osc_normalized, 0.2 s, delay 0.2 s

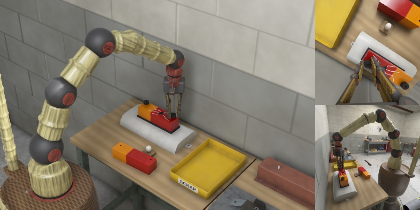R 666 -38 137, 0 0 -100, -66 75 0, 24. Camera -635 -1318 1460, 56 60 -57, 73 -69 0

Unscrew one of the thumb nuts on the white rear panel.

[0.002, 0.001, 0.001, 0.006, -0.002, 0.704, 1.00]
